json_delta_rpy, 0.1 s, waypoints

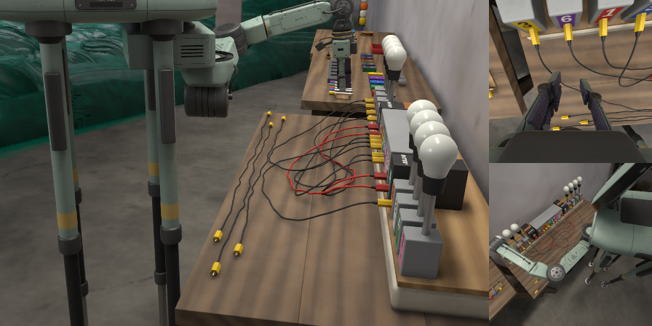R 730 266 154, 10 -5 -99, -52 -86 -1, 34. Base. Camera -55 -1389 588, 25 90 -37, 97 -26 2

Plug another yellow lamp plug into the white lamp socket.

{"arm": {"position": {"x": -35.9, "y": -42.3, "z": -1.5}, "rotation": {"roll": -0.4, "pitch": 0.3, "yaw": -5.1}}, "base": {"forward": 0.2, "left": 0.0, "turn_left": 0.0}}
